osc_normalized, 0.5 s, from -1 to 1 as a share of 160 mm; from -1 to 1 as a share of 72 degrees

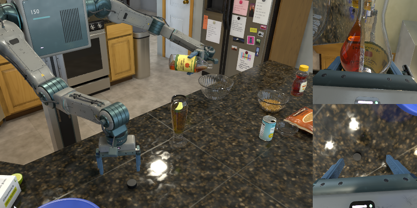R 763 -102 119, 0 -1 -100, -53 -85 1, 110. L 383 600 177, 23 -97 -3, 2 -3 100, 88. Camera 1373 -428 771, -67 54 -51, 63 78 -1

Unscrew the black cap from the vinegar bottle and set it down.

[0.000, 0.000, 0.000, 0.000, 0.000, 0.000, -1.00, 0.003, 0.004, 0.002, -0.013, 0.013, -0.001, -0.42]
